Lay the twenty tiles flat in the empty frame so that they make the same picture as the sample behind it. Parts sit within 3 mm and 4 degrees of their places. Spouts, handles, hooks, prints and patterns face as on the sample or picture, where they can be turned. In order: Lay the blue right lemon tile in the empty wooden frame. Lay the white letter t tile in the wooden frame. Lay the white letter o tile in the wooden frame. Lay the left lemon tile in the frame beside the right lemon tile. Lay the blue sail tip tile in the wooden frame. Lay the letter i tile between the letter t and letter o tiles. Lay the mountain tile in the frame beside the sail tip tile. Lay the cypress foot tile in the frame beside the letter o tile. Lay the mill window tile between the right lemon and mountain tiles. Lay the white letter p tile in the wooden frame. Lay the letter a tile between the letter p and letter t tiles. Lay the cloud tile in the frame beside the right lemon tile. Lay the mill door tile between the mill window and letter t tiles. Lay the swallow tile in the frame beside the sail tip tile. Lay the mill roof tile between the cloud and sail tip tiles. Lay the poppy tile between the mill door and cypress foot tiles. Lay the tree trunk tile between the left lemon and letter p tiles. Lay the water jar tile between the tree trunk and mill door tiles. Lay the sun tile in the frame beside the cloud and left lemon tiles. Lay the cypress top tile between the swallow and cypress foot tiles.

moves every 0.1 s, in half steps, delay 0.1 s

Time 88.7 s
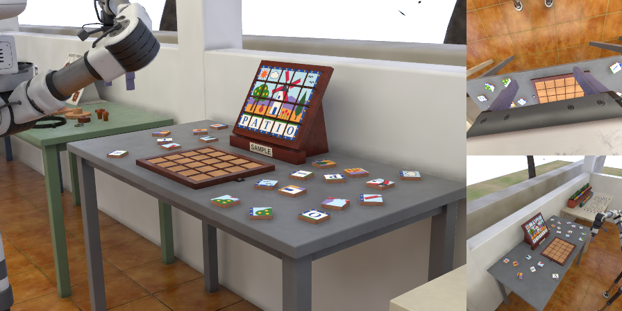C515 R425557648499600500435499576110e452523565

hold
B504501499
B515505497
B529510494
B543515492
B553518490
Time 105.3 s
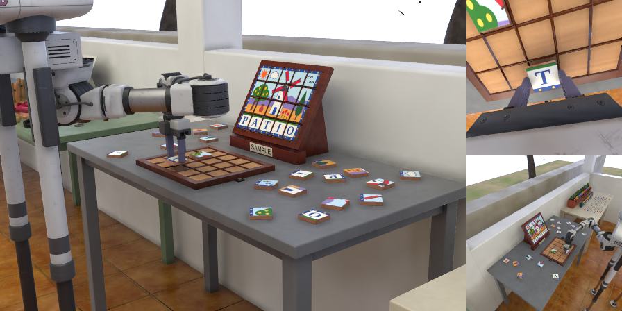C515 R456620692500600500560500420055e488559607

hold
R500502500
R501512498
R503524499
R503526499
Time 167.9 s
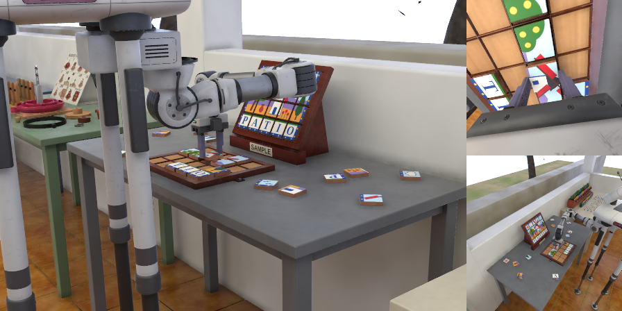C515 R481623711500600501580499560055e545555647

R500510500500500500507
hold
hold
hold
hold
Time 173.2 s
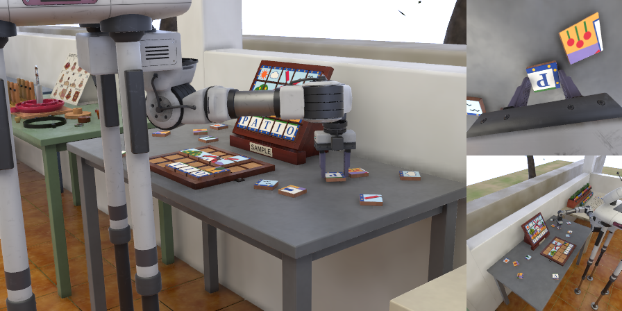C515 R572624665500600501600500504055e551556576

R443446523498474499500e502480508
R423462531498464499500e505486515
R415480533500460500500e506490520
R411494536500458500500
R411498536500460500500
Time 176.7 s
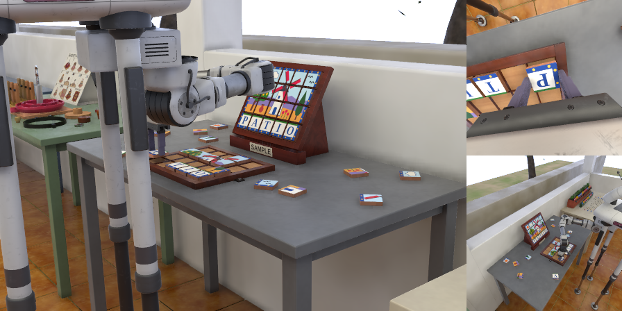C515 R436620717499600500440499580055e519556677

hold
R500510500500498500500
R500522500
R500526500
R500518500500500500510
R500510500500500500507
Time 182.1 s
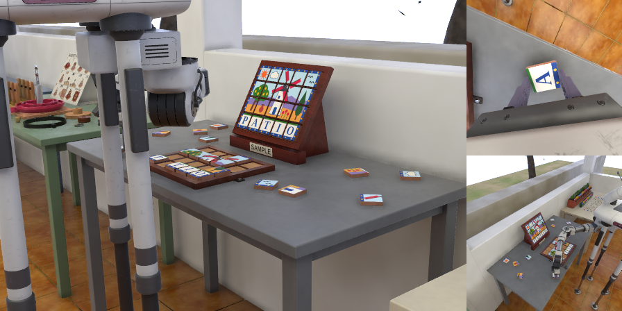C515 R399622747499600500404499527055e473560694

R561462446500468500500
R566478438498462499500
R567490436498460499500
R567496436498462499500
R570500435498462499500
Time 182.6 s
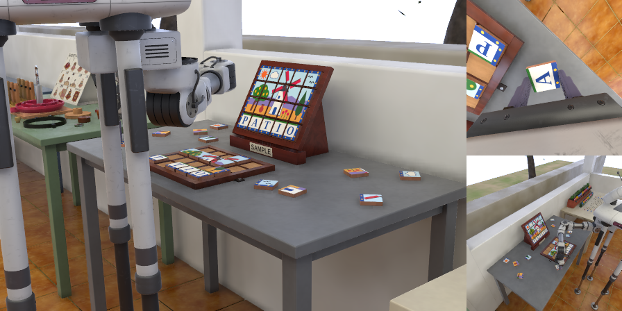C515 R415616733499600500400499496055e496556689

R568502434498462499500
R567502436500460500500
R567500436500460500500
R569500437498462499500
R569502437498462499500e572512451
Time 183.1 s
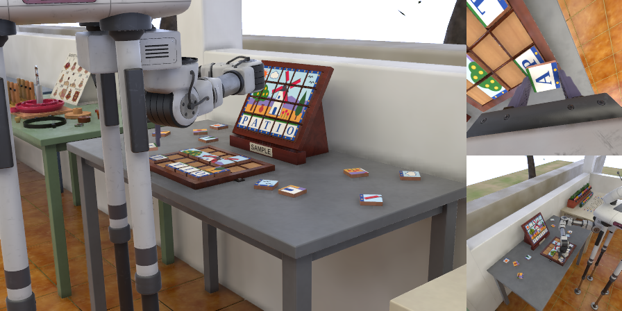C515 R431616718499600500406499465055e512555682

R564508441498464499500e565512451
R556514446498468499500
R543518459498474499500
R530518472500482500500
R516514486
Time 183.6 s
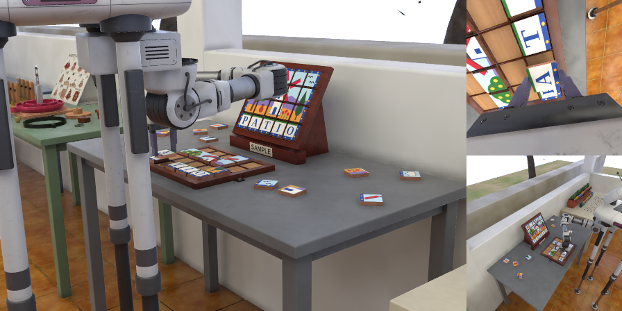C515 R445619705500600499420499440055e529558669

hold
hold
hold
R500512500
R500524500
R498526499
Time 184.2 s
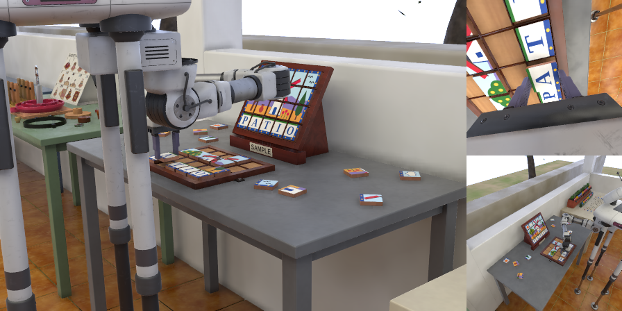C515 R446621704500600500420500440055e530559668

R498518499500500500510
R498510499500500500506
hold
hold
hold
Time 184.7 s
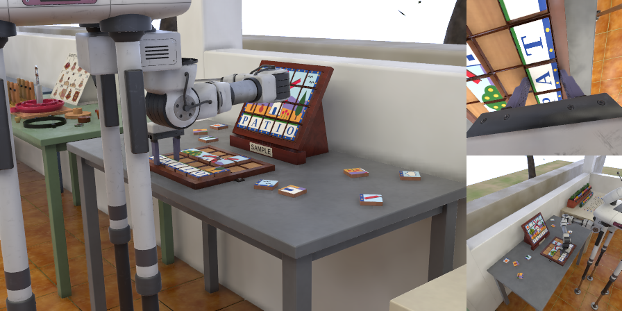C515 R446625704500600499420499440062e529561668

hold
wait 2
R508478498500502500500
R519460496500506500504
R550460489500518500500
R580476482500530500500
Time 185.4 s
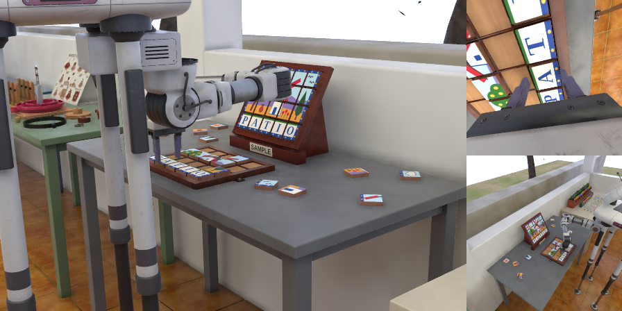C515 R449620704500600500419500442061e533558665

R601488479500540500500
R608494476500542500500
R609498477500542500500
R609500477500542500500
R608500476498542499500e541504403
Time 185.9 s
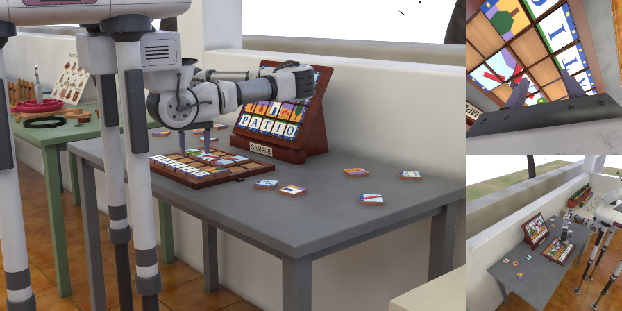C515 R472618699499600500405499470065e546556646

R609500475498542499500
R609500477500542500500
R609500477500542500500
R609500477500542500500
R610500476498542499500
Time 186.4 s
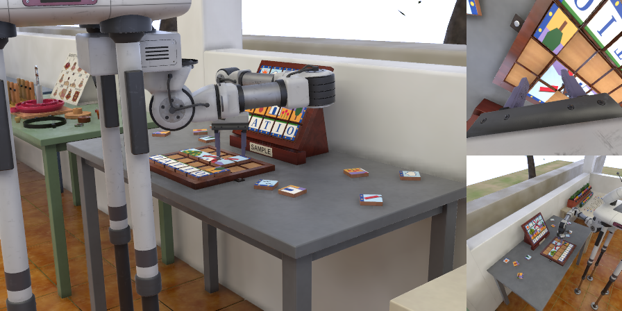C515 R500618693499600500400499507065e554557620

R609500477498542499500
R608500476500540500500
R608500476500540500500
R609500475500542500500
R609500477500542500500
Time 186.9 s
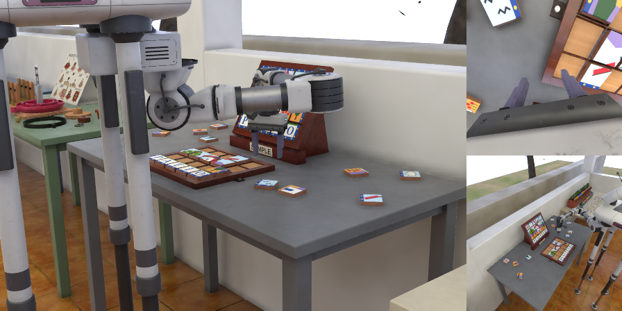C515 R531618687498600500411499545065e556557598

R609500477501542498500
R609500477499542497500
R609500477498542499500
R608500476500542500500
R608500476500542500500e499506487
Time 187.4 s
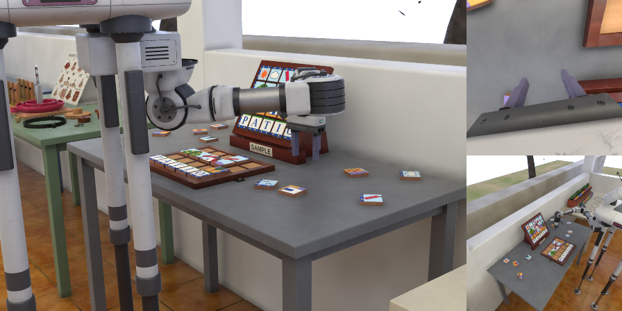C515 R559618682499600500434499575065e555556590

R610500476501542498500e500510493
R609500477501542498500
R609500477501540498500
R608500479498540499500
R608500479498542499500
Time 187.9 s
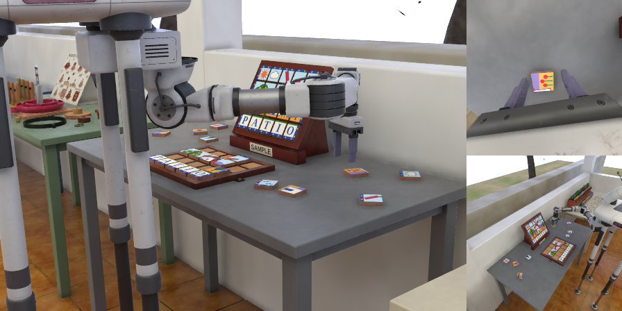C515 R587618676499600501465499594065e555558591

R609500477500542500500
R609500477501542498500
R609502477501542498500
R603512480499540497500
R592522483498534499500
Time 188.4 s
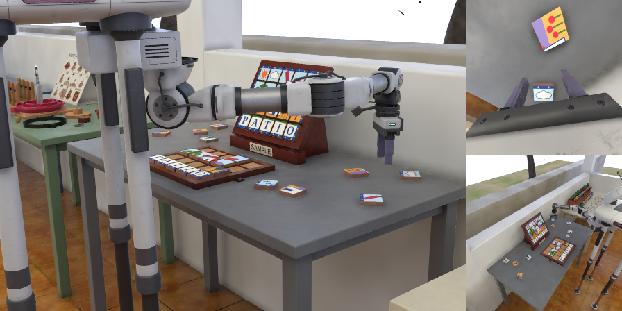C515 R615618670499600501502499600065e556559602

R567532488498524499500
R542534494501516498500
R520522499
hold
R499500502
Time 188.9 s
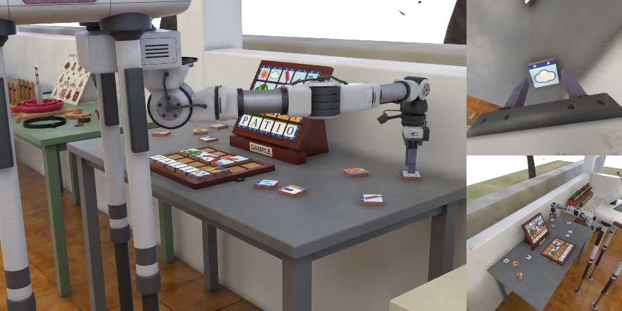C515 R627624667499600501519499598065e556562612

hold
hold
R500510500
R499520502
R499524502
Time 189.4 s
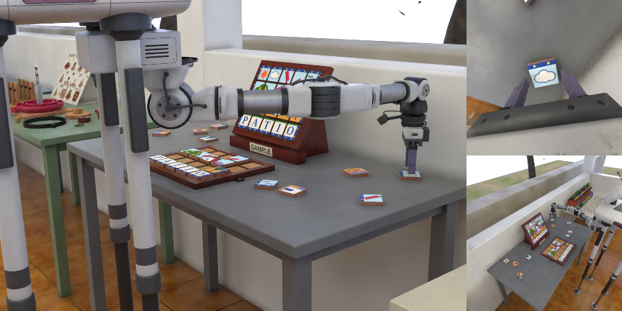C515 R627626667500600501518499598065e556563611

R500516500
R500508500
hold
hold
R500500500500500500486
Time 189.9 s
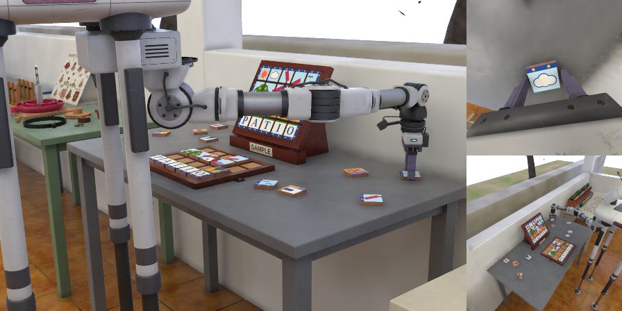C515 R627629668500600501518499598065e556564611

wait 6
R500500500500500500495
hold
hold
R500476500
R494452498500502500500
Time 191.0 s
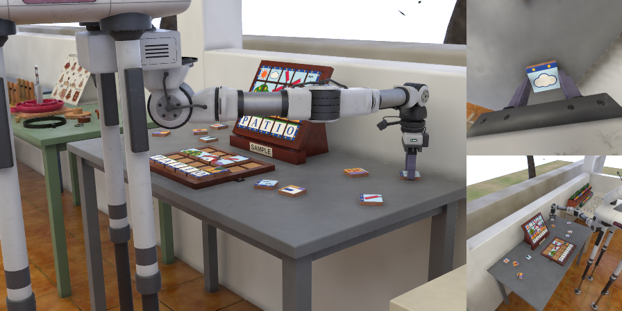C515 R627628668500600501518499598055e556564611

R467438496500514500500
R435446490500526500500
R413464487500534500500
R403480492499538502500
R398492499499542502500
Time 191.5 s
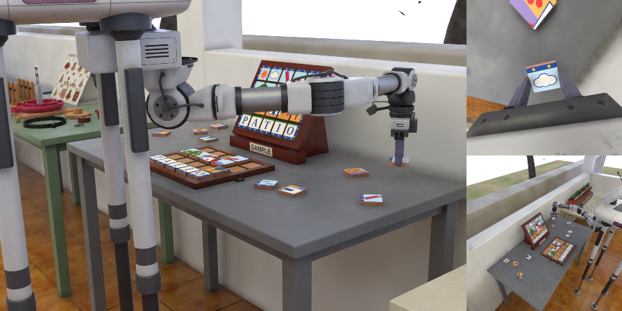C515 R614617666501600501536499593055e555557593

R398496504499542502500
R399500509502542501500
R399500516502540501500
R399500521502540501500
R401500525499542502500e498500492
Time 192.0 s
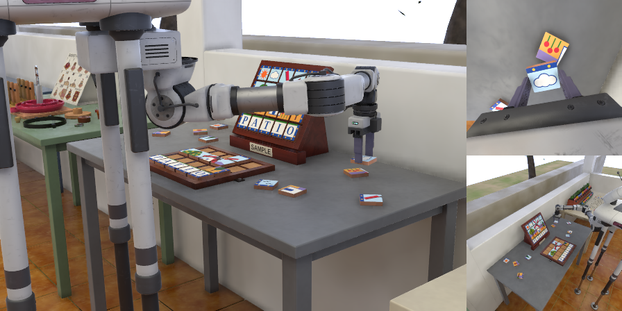C515 R588616668501600501567499575055e553554582

R403500528499542502500
R406500532500540500500
R406500535502540501500
R407500538502540501500
R408500543502542501500
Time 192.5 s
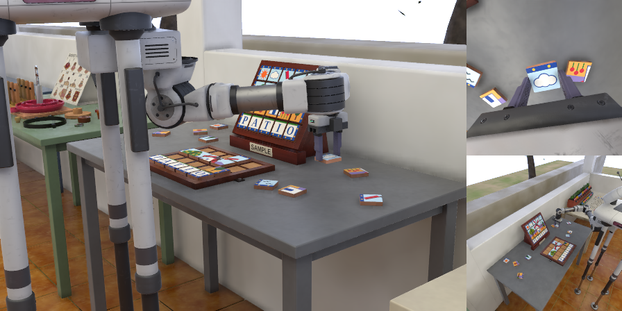C515 R564616675501600501589499546055e554554585

R409500546500542500500
R412500548499540502500
R414498549499540502500
R414498552500540500500
R416500553501542498500
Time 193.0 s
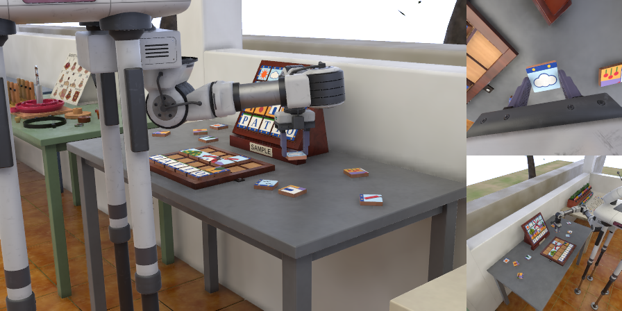C515 R541616687501600500599499512055e555551599

R417500556502542501500
R420500558502542501500
R421500561500540500500
R421500561500540500500
R421498561502540501500
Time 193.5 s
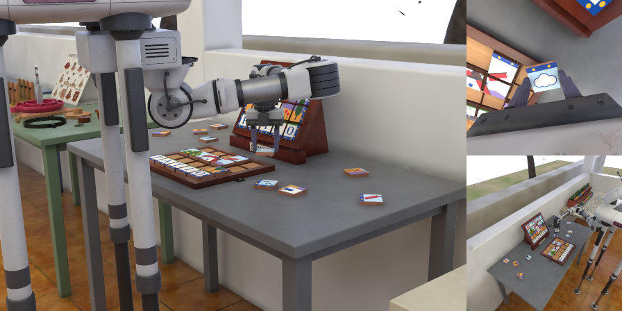C515 R522616700501600500598499480055e555550615

R422498562502542501500
R425498566500542500500e473502590
R425500566500540500500e469504589
R425500569500540500500e465506589
R428500568502540501500e459502586
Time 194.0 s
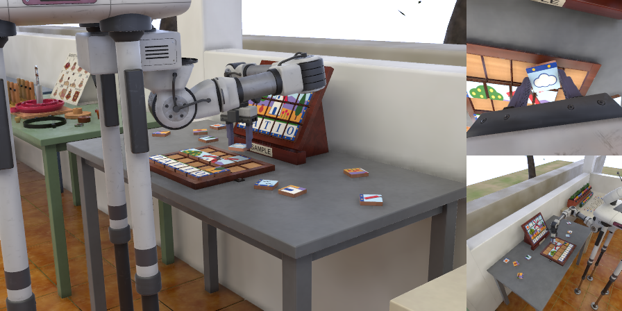C515 R502616716501600499584499446055e548550638

R432506566502538501500
R439512558500534500500
R452518545500526500500
R469522530501518498500
R486514515503510499500
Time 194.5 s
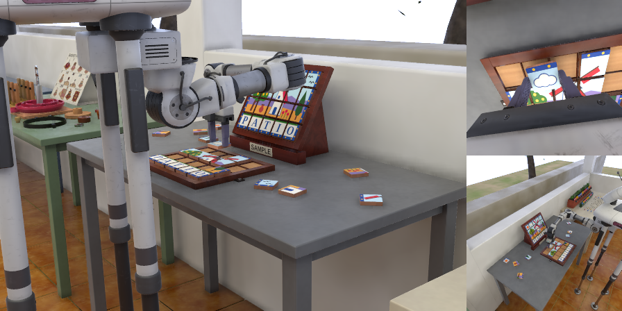C515 R485619732501600499563499422055e537551659

hold
R500500500
hold
R500502500
R500512500
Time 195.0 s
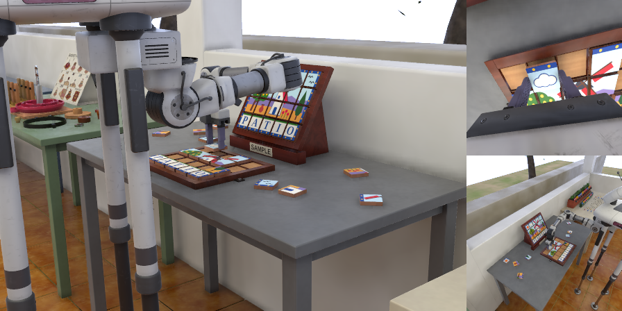C515 R484620733501600500560499420055e536552660

R502522501
R501524503
R499518502500500500510
R498510499500500500507
hold
